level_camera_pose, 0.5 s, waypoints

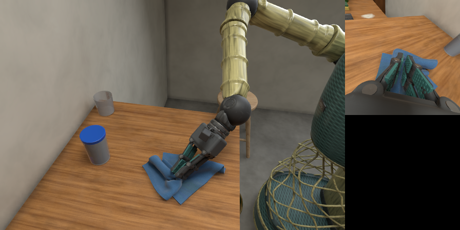R 18 573 423, -66 60 -45, -56 0 83, 8. Camera 1516, -1 65 76, 100 1 0
R504643356434560455444500583008

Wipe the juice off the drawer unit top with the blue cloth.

R494643333435558450439500579005
